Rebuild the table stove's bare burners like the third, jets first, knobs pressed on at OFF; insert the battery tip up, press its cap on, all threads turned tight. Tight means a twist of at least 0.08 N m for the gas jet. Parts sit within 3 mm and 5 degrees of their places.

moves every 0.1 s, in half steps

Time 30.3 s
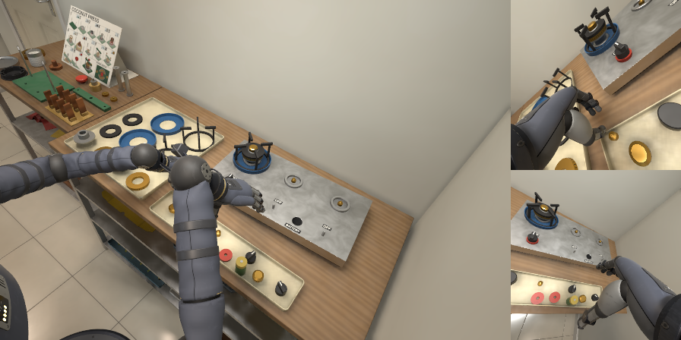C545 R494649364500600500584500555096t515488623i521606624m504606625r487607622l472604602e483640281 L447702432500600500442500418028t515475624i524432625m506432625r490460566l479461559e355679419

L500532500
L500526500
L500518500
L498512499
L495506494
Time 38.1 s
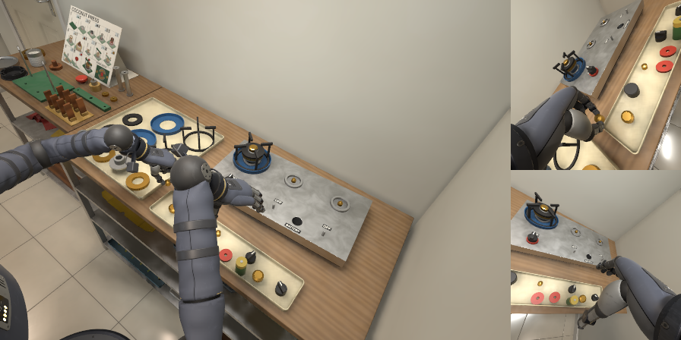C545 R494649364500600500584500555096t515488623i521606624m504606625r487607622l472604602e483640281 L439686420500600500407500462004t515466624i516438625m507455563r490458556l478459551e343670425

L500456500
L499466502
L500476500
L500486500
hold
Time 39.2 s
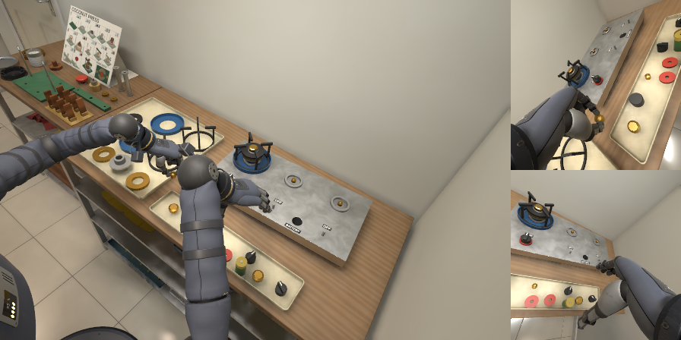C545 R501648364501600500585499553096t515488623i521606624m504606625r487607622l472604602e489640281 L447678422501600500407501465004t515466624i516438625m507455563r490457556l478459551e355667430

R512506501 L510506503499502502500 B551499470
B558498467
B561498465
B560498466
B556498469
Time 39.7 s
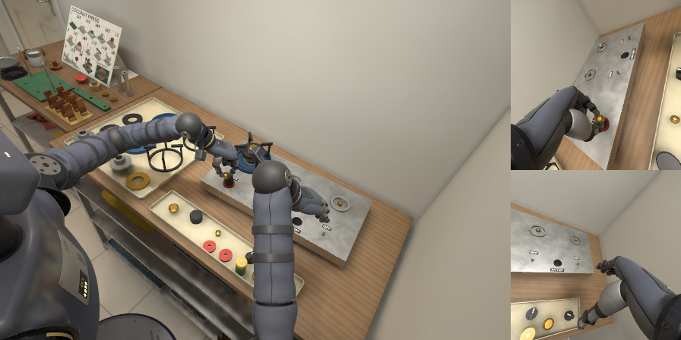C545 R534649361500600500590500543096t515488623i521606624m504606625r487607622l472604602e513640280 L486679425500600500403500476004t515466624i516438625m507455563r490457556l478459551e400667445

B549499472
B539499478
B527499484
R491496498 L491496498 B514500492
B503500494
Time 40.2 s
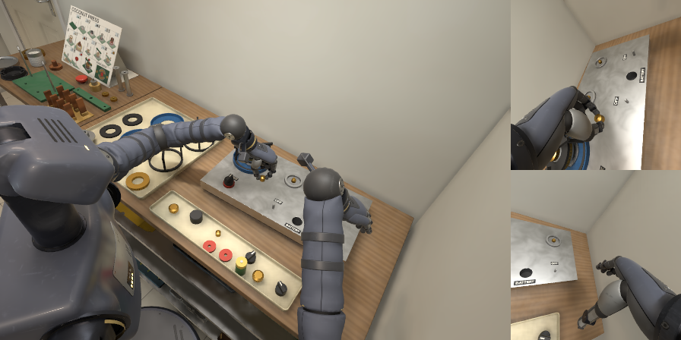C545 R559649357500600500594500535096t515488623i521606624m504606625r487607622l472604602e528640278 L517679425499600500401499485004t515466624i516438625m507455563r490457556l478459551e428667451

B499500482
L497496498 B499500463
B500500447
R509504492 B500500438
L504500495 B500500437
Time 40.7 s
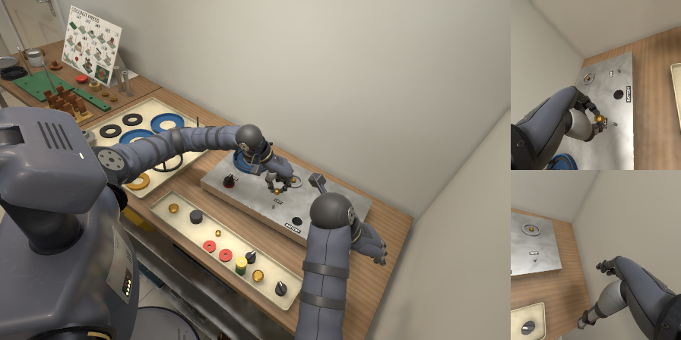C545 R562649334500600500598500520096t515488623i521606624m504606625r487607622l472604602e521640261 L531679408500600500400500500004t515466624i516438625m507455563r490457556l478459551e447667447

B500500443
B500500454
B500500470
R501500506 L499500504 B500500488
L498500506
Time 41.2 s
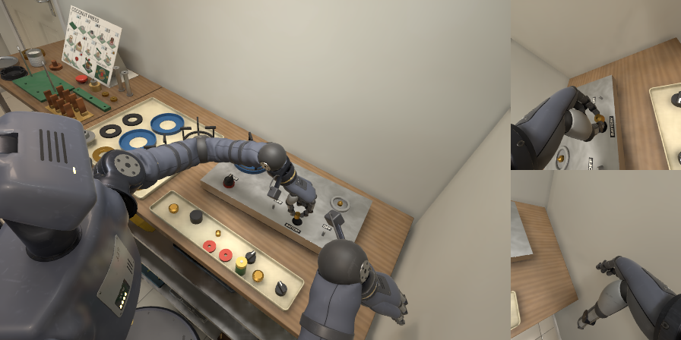C545 R563649311500600500600500506096t515488623i521606624m504606625r487607622l472604602e511640245 L543679388500600500401500515004t515466624i516438625m507455563r490457556l478459551e466667440

hold
hold
hold
hold
R500500500 Lt503487496
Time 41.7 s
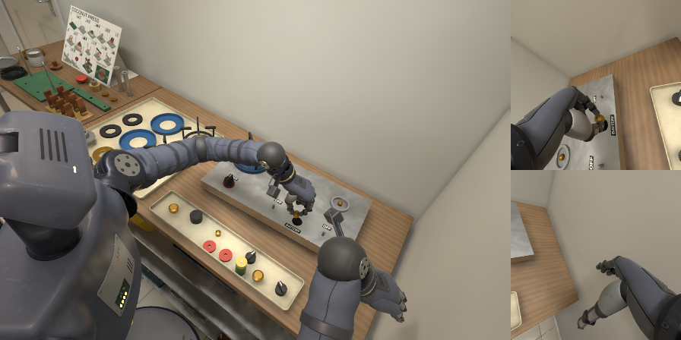C545 R562649312500600500600500506096t515488623i521606624m504606625r487607622l472604602e511640246 L542679389500600500401500514004t515466624i516438625m507455563r490457556l478459551e465667441

hold
hold
hold
L504484501500494500500
L512470507500486500500
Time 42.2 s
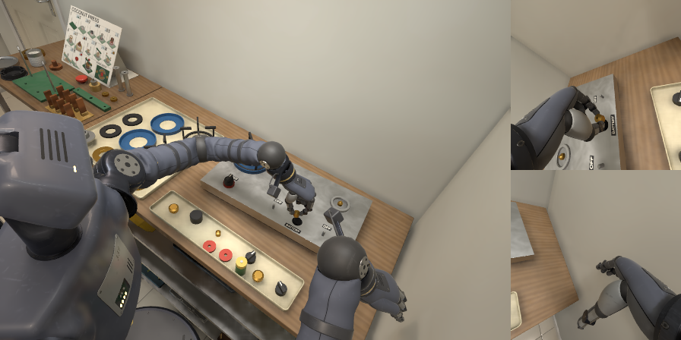C545 R562649313500600500600500506096t515488623i521606624m504606625r487607622l472604602e511640246 L543678390500600500401500513004t516466624i516438625m507455563r490457556l478459551e466667440

L533474520500472500500
L551488532500456500500
L564498542500448500500
L571504545502444501500
L573508546503444500500
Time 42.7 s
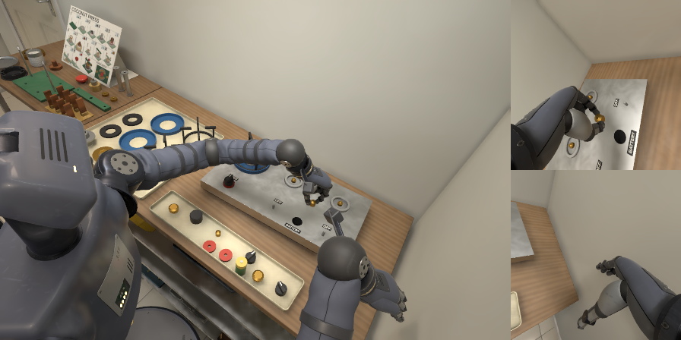C545 R562649313500600500600500506096t515488623i521606624m504606625r487607622l472604602e511640246 L557675399499600499404499472004t516466624i516438625m507455563r490457556l478459551e476665433

L575512547501444498500
L576518549501444498500
L576522549501444498500
L575528547501446498500
L570534544503448500500
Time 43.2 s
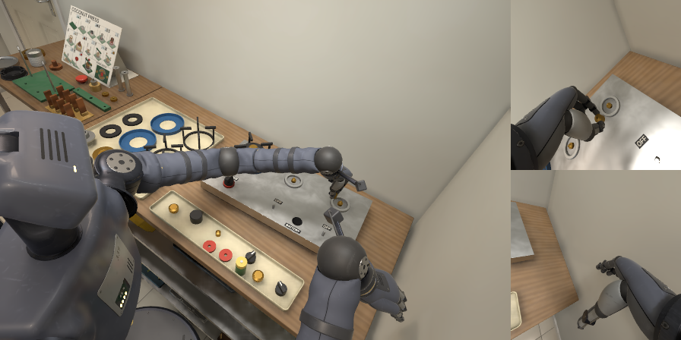C545 R562649313500600500600500506096t515488623i521606624m504606625r487607622l472604602e511640246 L578680412499600499431499428004t516466624i516438625m507455563r490457556l478459551e490661420

L558540537503452500500
L545544527501462498500
L523542515501480498500
L508534506501494498500t500487496
L500520503
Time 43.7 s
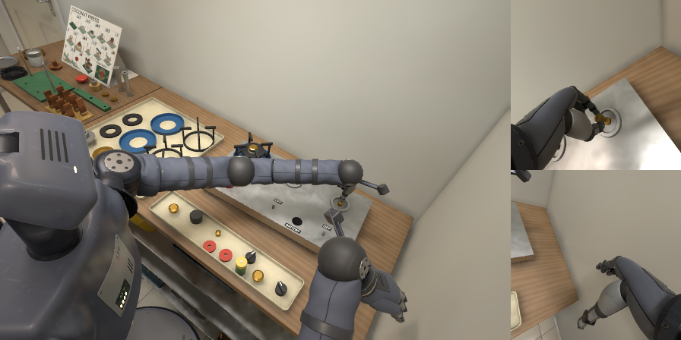C545 R562649312500600500600500506096t515488623i521606624m504606625r487607622l472604602e511640246 L588691418499600500453499412004t516466624i516438625m507455563r490457556l478459551e497658408

hold
hold
hold
hold
hold
L501502498
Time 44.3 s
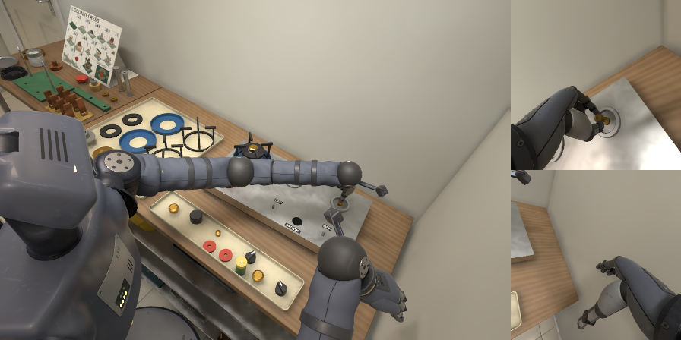C545 R562649313500600500600500506096t515488623i521606624m504606625r487607622l472604602e511640246 L588692418499600500453500412004t515466624i516438625m507455563r490457556l478459551e497658408

L502504494
L502508494
L501514498
L499512502
L499508502
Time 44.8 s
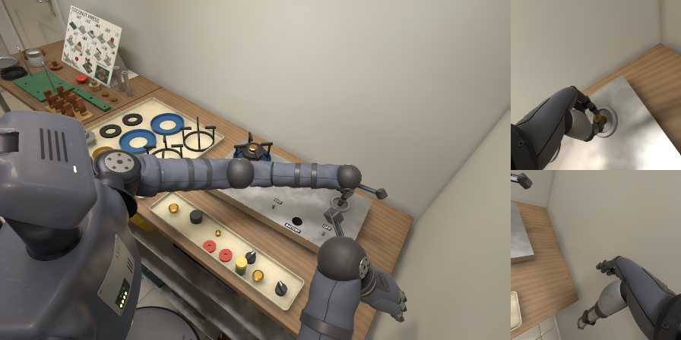C545 R562649313500600500600500506096t515488623i521606624m504606625r487607622l472604602e511640246 L588694417499600500453500412004t515466624i516438625m507455563r490457556l478459551e497659407

L500504500
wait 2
Lt503487496
L500500497t502490497i501509497
Lt501497499i501503499
Lt500501500i500499500
Lt500503500i500499500
Lt500503500i500498500
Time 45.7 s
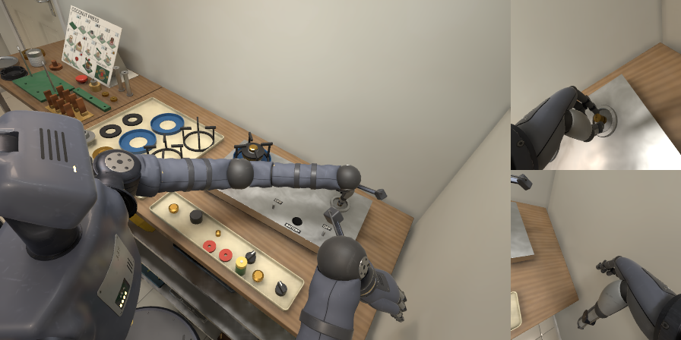C545 R562649313500600500600500506096t515488623i521606624m504606625r487607622l472604602e511640246 L588695417499600500453500412007t514467624i515436625m507455563r490457556l478459551e497660407

L500500500
L500498500
L500488500
L499478502
L499484502
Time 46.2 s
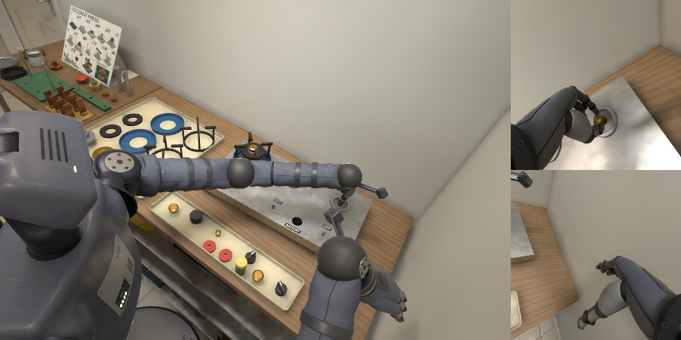C545 R562649312500600500600500506096t515488623i521606624m504606625r487607622l472604602e511640246 L588692417500600500453500412009t514469624i516434625m507455563r490457556l478459551e497659407

Lt501503500i500501500m500501505r500501502l500501501
L500500500i499500500m500501506r500502506l501502505
Lm500500506r500501504l501501504
Lt500502501m499500505
Lt500505501i500494501m499501507r500500502l500500502
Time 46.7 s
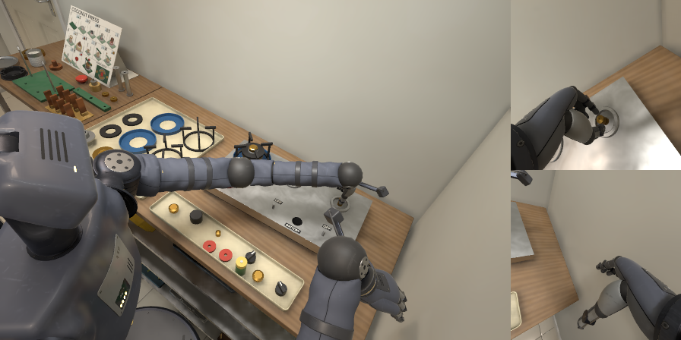C545 R562649313500600500600500506096t515488623i521606624m504606625r487607622l472604602e511640246 L588692417499600500453499412012t515472624i515434625m507456570r490459560l479460555e497658407

Lt500516503i502481503m499500522
Lt500529501i505470501m498473546r500500502
Lt500533498i507470498m498448547r500500502l500500502
Lt500524496i506480496m501441527r500500502
Li504491498m502465506r500500502
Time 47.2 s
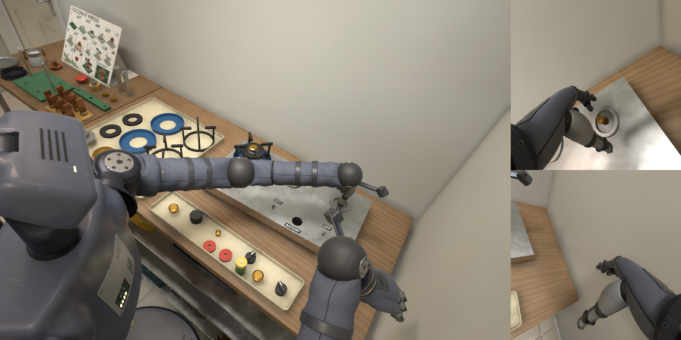C545 R562649313500600500600500506096t515488623i521606624m504606625r487607622l472604602e511640246 L588692417499600500453500412090t515508624i522397625m504410626r490459564l478460558e497658407

Lm502484500l501500501
Lm501494500r500501501l501500501
L500498500500494500500t500496501i500505501m500506500r500501501l501501501
L500498500500470500500t500488502i500514501m500511500r500501501
L501500498500446500500t500485501i500513501m500511500
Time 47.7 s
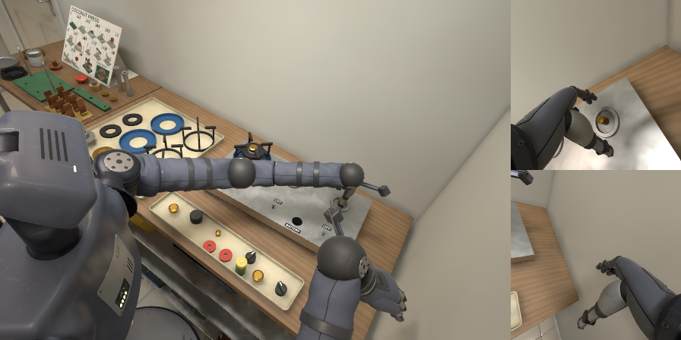C545 R562649313500600500600500506096t515488623i521606624m504606625r487607622l472604602e511640246 L588692418499600499462499407090t515507624i523402626m506402625r490460566l479461559e499657404

L500500497500456500500t500488500i500510500m500512500
L500498497503482500500t500491500i500510500m500512500
Lt500488500i500510500m500512500
L498500503500500500500t500488500i500510500m500512500
Lt500490500i500511500m500512500
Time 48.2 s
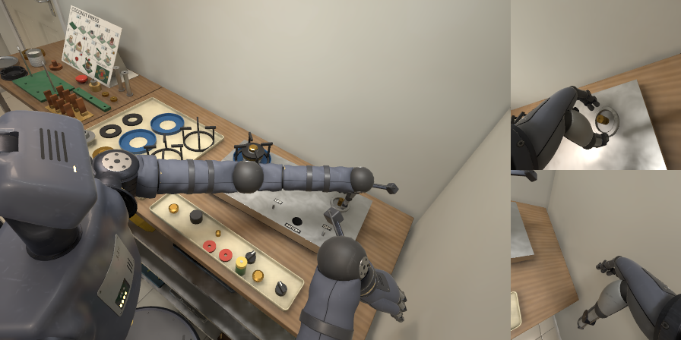C545 R562649313500600500600500506096t515488623i521606624m504606625r487607622l472604602e511640246 L588692417500600500481500402052t515487625i523420626m506420626r490460566l479461559e503652397

Lt500491500i500512500m500512500
Lt500490500m500506500
Lt500490500i500507500m500506500
Lt501498499i500504499m500503499
Lt500498500m500503500
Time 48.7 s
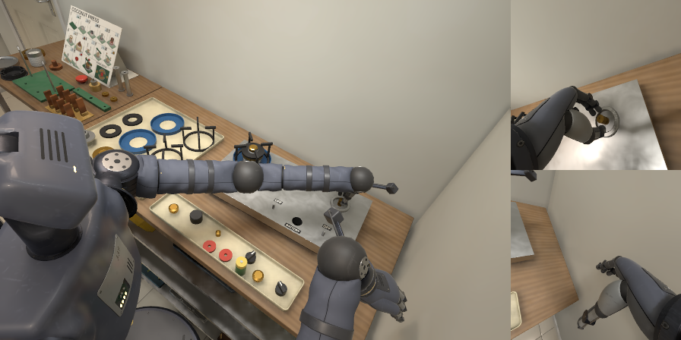C545 R562649313500600500600500506096t515488623i521606624m504606625r487607622l472604602e511640246 L588692417500600500481500402025t515474625i523434626m506433625r490460566l479461559e503652397

L500504500t500496499i500503499m500502499
L500516500t500499500i501500500m500501500
L502522501500498500500t500498499i500501500m500502499
L500514503t501493498i500503499m500504499r500500498l500499499
Lt500499500i500499500m500500501r499500500l500499500
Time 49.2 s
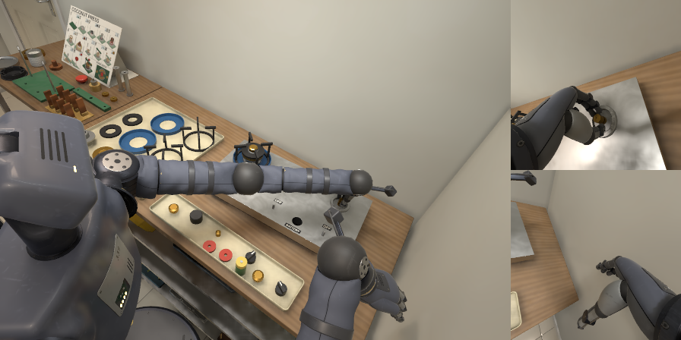C545 R562649313500600500600500506096t515488623i521606624m504606625r487607622l472604602e511640246 L588695418500600500482500402019t515470623i524436625m506437624r490460565l479461559e503653396

Lt500496500i500501500m500501500r500500499l500500499
Lt499503501i500498501m500497501r500500501l500500501
Lt500498501i500503501m500504500
L500500500500502500500t500498501
L500500500500504500500t500496500i500505500m500505500
Lt500495500i500506500m500505500
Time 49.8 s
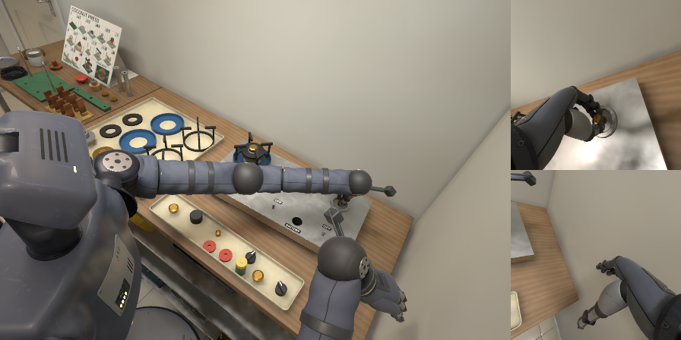C545 R562649313500600500600500506096t515488623i521606624m504606625r487607622l472604602e511640246 L588695418500600500481500402013t515467625i524439626m506440625r490460566l478461560e502653397

L500500500500514500500t499500500i500506500m501500500
L500500500500540500500t500497499i500502499m500501499e470532558
L498500499498566499500t501490497i499503498m500504498r500500498l500500498
L498500499498586499500t502484495i498505497m499507497r500500497l501500497
L499500502498596499500t501484495i498507498m499508497r500500497
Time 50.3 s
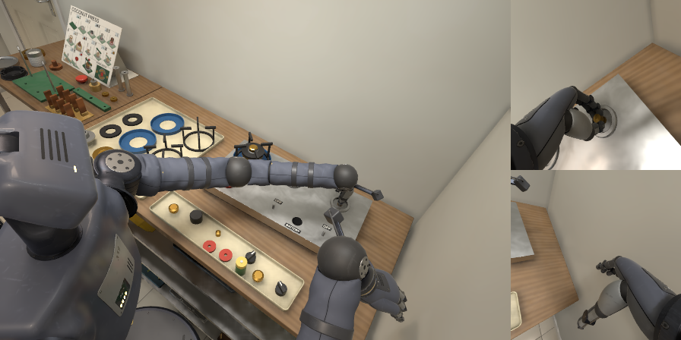C545 R562649313500600500600500506096t515488623i521606624m504606625r487607622l472604602e511640246 L588695418500600500439500421009t516465624i524442625m506441625r490460564l479461558e494662412

L499500502500598500500i499508498r500500497l501499497
L500500500500598500500i499508497r500500497
L500500500498598499500r500500497l500500498
L500500500498596499500r500500497l500500498e490480525
L502498501498590499500
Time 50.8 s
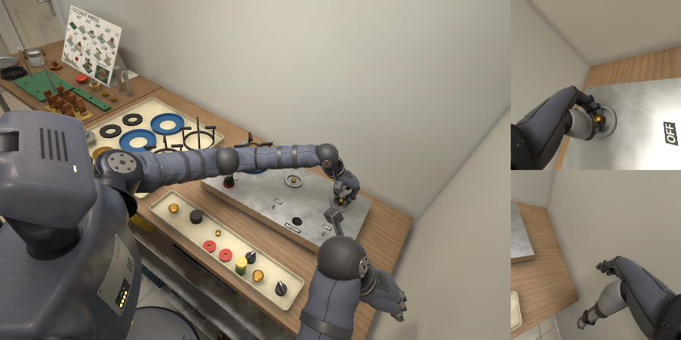C545 R562649313500600500600500506096t515488623i521606624m504606625r487607622l472604602e511640246 L588696418500600500400500502008t516465624i524442625m505442625r490460560l479460554e486662424

L502498501498584499500t499485495i498507498r500499497l500499498
L502498501500572500500
L502498501500560500500
L500498500500538500500r500499499l500499499
L500498500500514500500
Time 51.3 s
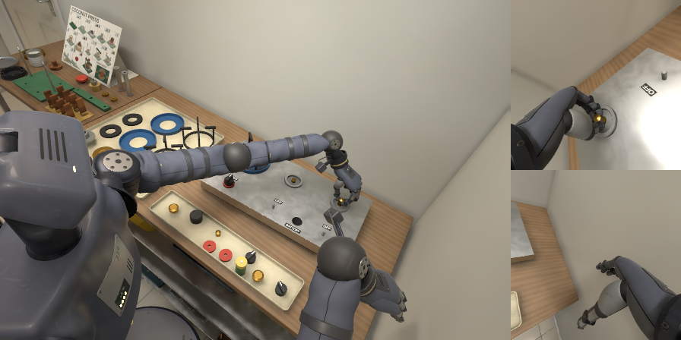C545 R562649312500600500600500506096t515488623i521606624m504606625r487607622l472604602e511640246 L588695418500600500419500558008t516465624i524442625m505442625r490459557l478459552e494653417

hold
Lr499498499
Lt498487496i499507498m500505498r500499499
Lt499495498i500503499m500502499
L500498500500496500500t500501500i500499500m500499500r500501501
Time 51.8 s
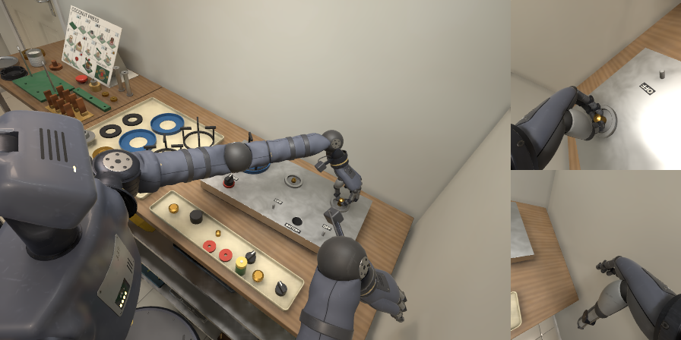C545 R562649312500600500600500506096t515488623i521606624m504606625r487607622l472604602e511640246 L588695418500600500419500559009t516466624i524442626m505442625r490457556l478458551e494652417

L500498500500476500500t500502500i500498500m500498500
L500498500500450500500t500502500i499497500m500497500
L497500498500430500500t500503500i500496500m500496500e463552532
L497502498500416500500t499504500i500495500m500496500r500501502l501502502e473552512
L498500499500408500500t499503500r500501504l500501503
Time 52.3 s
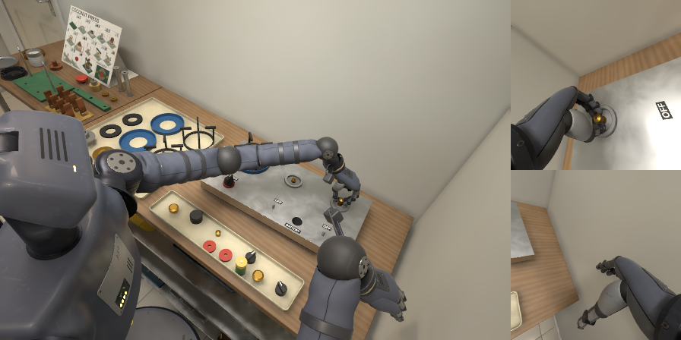C545 R562649313500600500600500506096t515488623i521606624m504606625r487607622l472604602e511640246 L588695418500600500401500513019t516470625i524436626m505437625r490459557l478459552e486663423

L501500498500402500500t499501500i500499500m501498500l500502506
L502500497499400502500r500500506
L502500497500400500500l500500503
L501500498500400500500r500500504l501500502
L500500497502398501500
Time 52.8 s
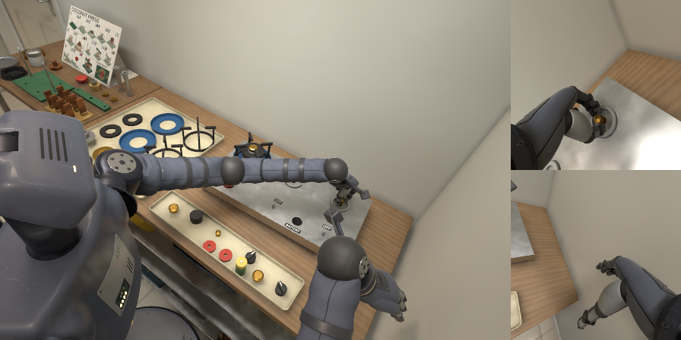C545 R562649313500600500600500506096t515488623i521606624m504606625r487607622l472604602e511640246 L588695418501600500424500435022t515472625i524435626m506435625r490459564l478460558e492665413

L500498497500408503500
L500498497500428503500l500500501
L498500499502454501500
L498500499502480501500
hold
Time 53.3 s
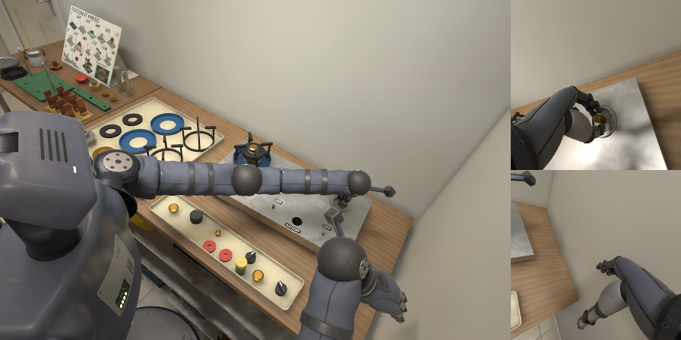C545 R562649312500600500600500506096t515488623i521606624m504606625r487607622l472604602e511640246 L588695417500600500481500402022t515472625i524435626m506435625r490460566l478461560e502655396

hold
L497500500500500500500
L498500499
L500500500
hold
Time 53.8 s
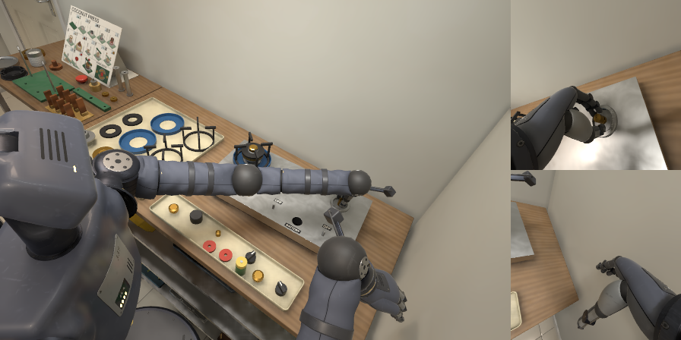C545 R562649313500600500600500506096t515488623i521606624m504606625r487607622l472604602e511640246 L588695418500600500481500402022t515472625i524435626m506435625r490460566l478461560e502655396

Lt500494500i500506500m500505500
L500500500500502500500
L500500500500504500500t500494500i500506500m500505500
Lt500499500i500502500m500505500
L500500500500518500500t500495498i499503499m500502499
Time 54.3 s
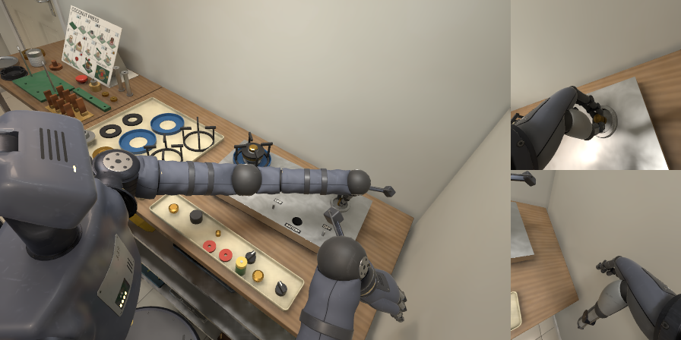C545 R562649313500600500600500506096t515488623i521606624m504606625r487607622l472604602e511640246 L588695418500600500477500403013t515467625i524440626m507440626r490460566l478461560e502655397

L498500499500546500500t501489497i499506498m500503498r500500498l501500498
L498500499500570500500t501484495i499508497m499505497r500500497
L499500502497588500500t500488497i499507498r500500497l501500497
L499500502497598500500t500489496r500500497e450526578
L499500502500600500500t500487496i498507498m500505498r500500497l500500498
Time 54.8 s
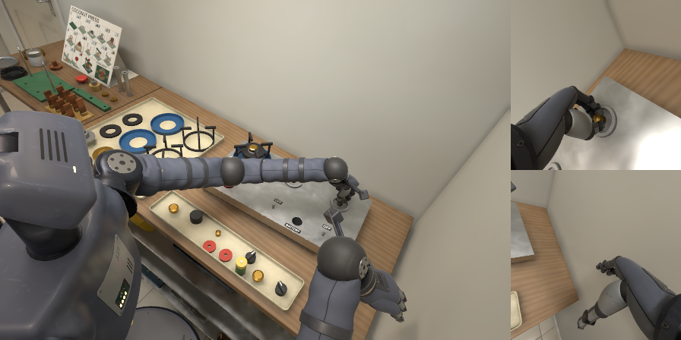C545 R562649313500600500600500506096t515488623i521606624m504606625r487607622l472604602e511640246 L588695417499600500416499445009t516465624i524441626m506441625r490460562l479461556e491666415

L499500502500598500500t500486495i498508497m500506498r500500497l500500498
L500500503498596499500t500486495m500506497r500500497l500500498
L502500501498594499500l500499498
L502498501498590499500r500499497l500499498e512466504
L502498501497584500500
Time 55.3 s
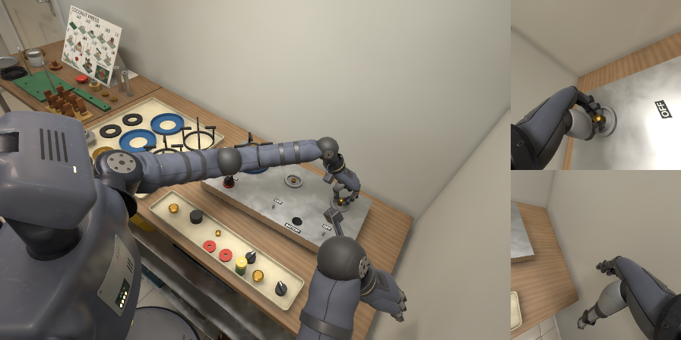C545 R562649313500600500600500506096t515488623i521606624m504606625r487607622l472604602e511640246 L588696418499600500405499530008t516464624i524442626m506441624r490459558l479460553e488663422

L502498501498572499500t499486495l500499498
L500498500501556498500r499499499
L501498498500530500500
L501498498500510500500
Lr500498499
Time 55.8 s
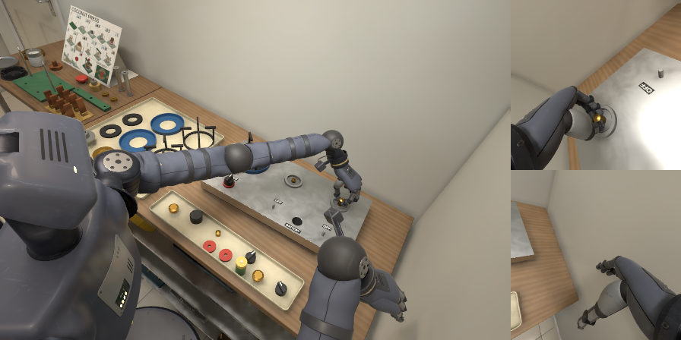C545 R562649313500600500600500506096t515488623i521606624m504606625r487607622l472604602e511640246 L588696418500600500420500560008t516465624i524442625m506441624r490458556l478459551e495653416

hold
Lt499490497i499506498m500504499r500499500
L500498500500498500500t500497499i500502499m500501499r500501500
L500498500500490500500t500501500i500499500m500499500
L500498500500468500500t500502500i500497500m500498500r500501500
L498498499500444500500t500503500i500496500m500496500
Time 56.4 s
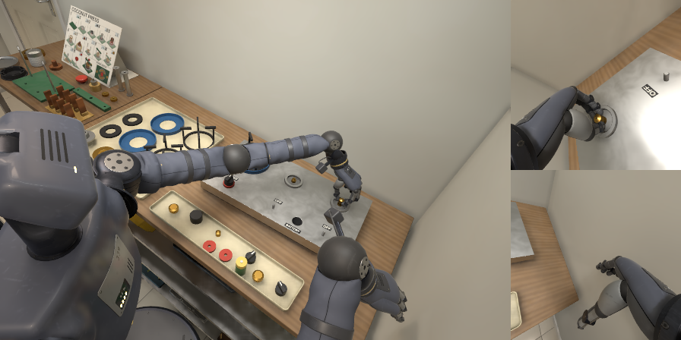C545 R562649312500600500600500506096t515488623i521606624m504606625r487607622l472604602e511640246 L588695418500600500414500551013t516468625i524440626m506440625r490458556l478459551e492657418

L497500500500426500500t500503500i500496500m500496500
L498500499500414500500m500498500
L500500497500406500500i499498500m500499500r500502503l501502502
L501500496500402500500t499501500r500501506l501502505
L502500497500400500500m501499501r500501506l500500504
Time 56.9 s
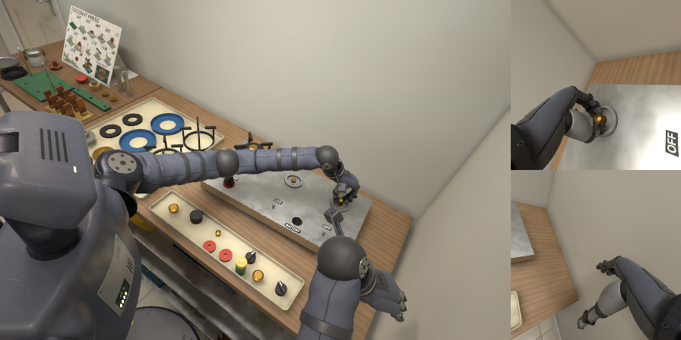C545 R562649313500600500600500506096t515488623i521606624m504606625r487607622l472604602e511640246 L588695418500600500404500472020t516470625i524436625m506436625r490460559l479461554e487665422

L501500498500396500500r500500503l500500503
L501500498500394500500r500500502l500500502
L501500498500394500500r500500502
L500500497499406502500r500500502l500500502
L500498497500428503500r500500502
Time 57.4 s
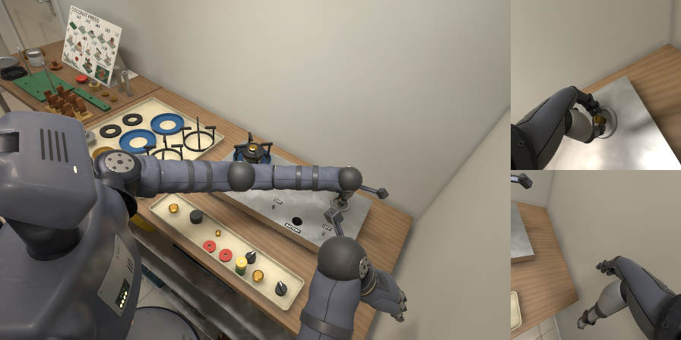C545 R562649313500600500600500506096t515488623i521606624m504606625r487607622l472604602e511640246 L588695418501600499467500405021t515471625i523435625m506436626r490460564l478460558e499659402

L498498499500450503500r500500502l500500502
L496500499502476501500
L497500500500494500500l501500501
hold
L500500500
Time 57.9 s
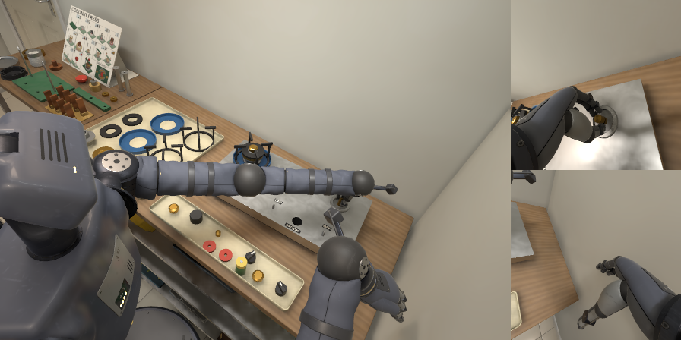C545 R562649313500600500600500506096t515488623i521606624m504606625r487607622l472604602e511640246 L588695418500600500490500401021t515471625i523436625m507436626r490460566l479461560e504651393

Lt500494500i500505500m500506500
L500500497
L498500499500502500500t500494500i500505500m500506500
L500500500500504500500t500500499i500506500m500501500
L500500500500514500500t500495498i500503499m500504498
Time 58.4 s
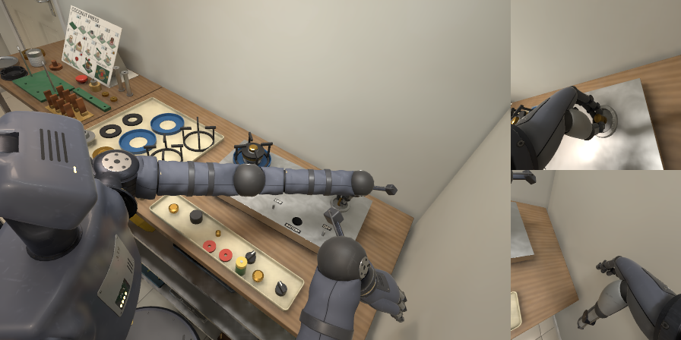C545 R562649313500600500600500506096t515488623i521606624m504606625r487607622l472604602e511640246 L588695418500600500488500401012t515467625i524440626m507440626r490460566l479460560e503651393

L500500500500534500500t501488496i499504498m499506497r500500497l500500498
L500500500500554500500t501487497i499504498
L500500500500578500500r500500497l501500497
L499500502500596500500t500488496i499505498m500506497r500500497
L499500502498604499500t500487496i499506498m500507497r500500497l501500498e447526583
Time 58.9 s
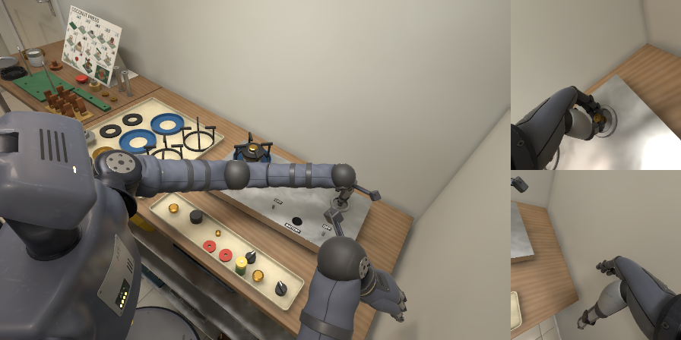C545 R562649313500600500600500506096t515488623i521606624m504606625r487607622l472604602e511640246 L588695418500600500434500425010t516465624i524441625m506441625r490460562l479460556e493665411

L499500502497604500500t501485495i499507498r500500497l500500498
L500500500500602500500m500507497r500500497l500500498
L500500500498602499500i498508497l500500498
L500500500498596499500r500499497l500499498e499476517
L500498500498590499500
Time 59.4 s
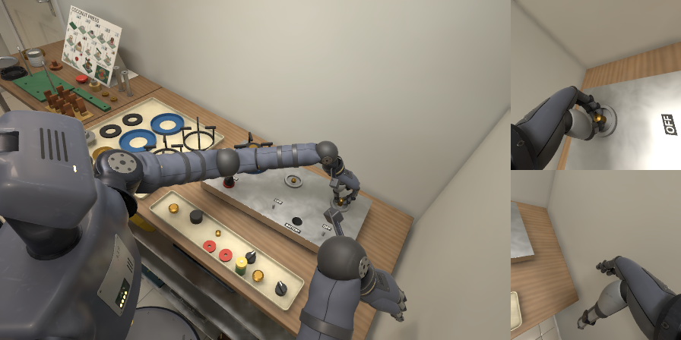C545 R562649313500600500600500506096t515488623i521606624m504606625r487607622l472604602e511640246 L588696418500600500401500511009t516465624i524441625m506441625r491460558l479460553e486663423

L500498500498582499500
L502498501500570500500t500486495r499499499l500499499
L501498498500550500500
L500498497500526500500
Lt500487496i499507498r500498499l500499499
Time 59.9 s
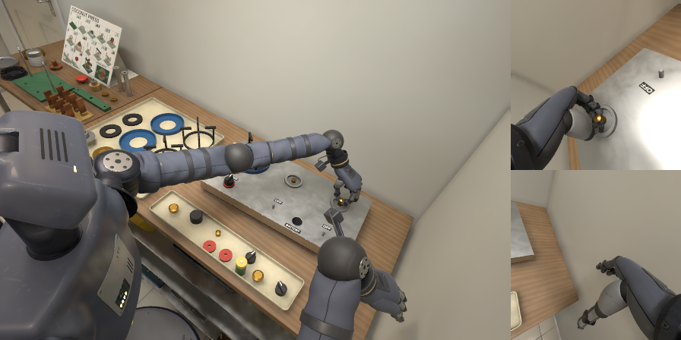C545 R562649313500600500600500506096t515488623i521606624m504606625r487607622l472604602e511640246 L588696418500600500421500561009t515465624i524441625m506441625r490458557l478459552e495652415

Lt501485495
hold
Lt500492497i499504498m500504498
L498498499500498500500t500499500i499500500m500501500r500501500
L500498500500484500500t500501500i500498500m500499500
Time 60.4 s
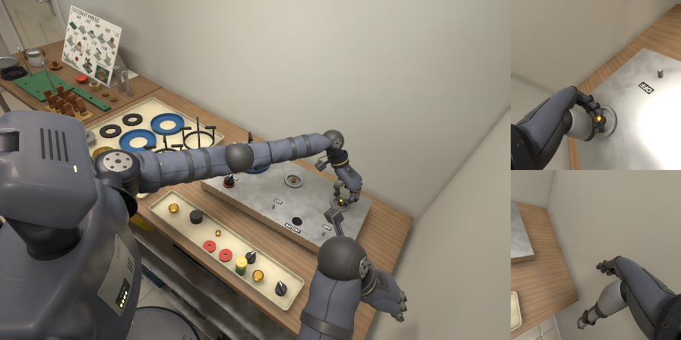C545 R562649313500600500600500506096t515488623i521606624m504606625r487607622l472604602e511640246 L588695418500600500420500559011t515467625i524440625m506441626r490457556l478458551e495652415

L499498502500460500500t500502500i500497500m500497500
L497500500500440500500t500503500i500496500m500496500
L498500499500426500500t501503500i500496500m500496500
L498500499500418500500r500500501l500501501
L500500497500410500500i500499500r500501502l500500503
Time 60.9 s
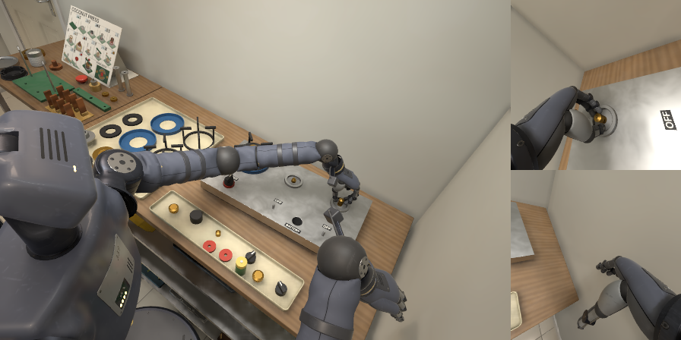C545 R562649313500600500600500506096t515488623i521606624m504606625r487607622l472604602e511640246 L587695418499600500400499499020t515470625i524435625m506436625r490458556l478458551e486663423

L500500497500402500500t500501500m500499500r500502506l500501504
L502500497500398500500r500501504l501502505
L502500497500396500500
L501500498500394500500r500500502
L501498498502394501500l500500502
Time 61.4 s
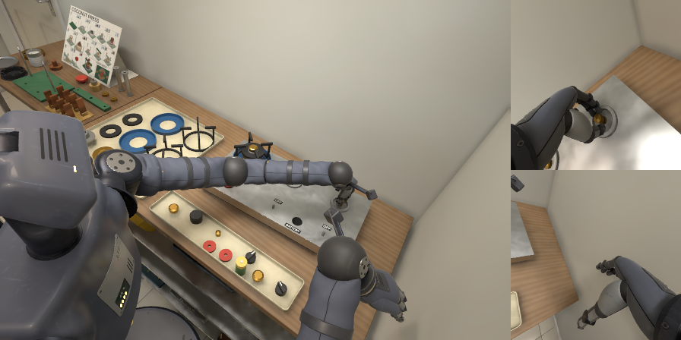C545 R562649313500600500600500506096t515488623i521606624m504606625r487607622l472604602e511640246 L588696418501600499436500423021t515471625i524435625m506435626r490459562l478460557e493663412

L500498497502408501500r500500502
L500498497500428503500r500500502
L498500499499452502500r500500502l500500501
Lr500500502
L497500500502496501500r500500502l501501501
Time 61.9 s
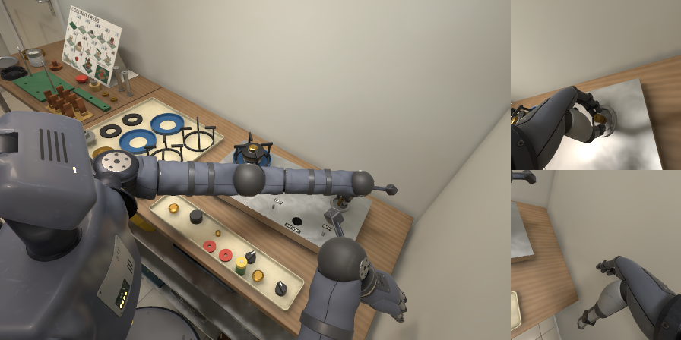C545 R562649312500600500600500506096t515488623i521606624m504606625r487607622l472604602e511640246 L588695417500600500488500401021t515471625i524435625m506435626r490460565l478460559e503651393

hold
hold
L501500498500502500500t500494500i500505500m500505500
hold
L500500500500504500500t500494500i500505500m500506500
